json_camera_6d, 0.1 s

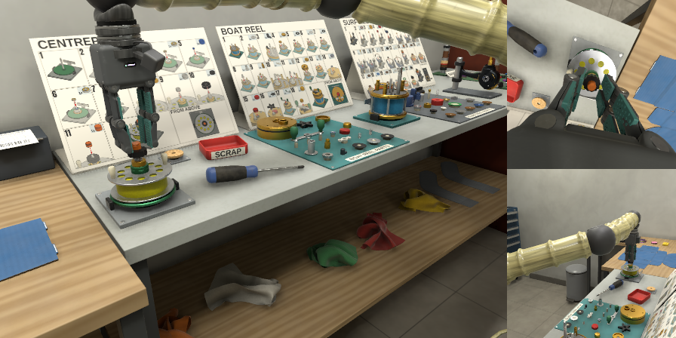R -195 -54 629, 3 92 39, -80 26 -54, 30. Base. Camera 313, -3 -92 -39
{"arm": {"position": [-0.195, -0.054, 0.629], "rotation": [0.600, 0.297, -0.743, -0.799, 0.261, -0.542], "gripper": 0.030}, "base": [0.000, 0.000, 0.000]}

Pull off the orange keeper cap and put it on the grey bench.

{"arm": {"position": [-0.195, -0.054, 0.630], "rotation": [0.600, 0.297, -0.743, -0.799, 0.261, -0.542], "gripper": 0.000}, "base": [0.000, 0.000, 0.000]}
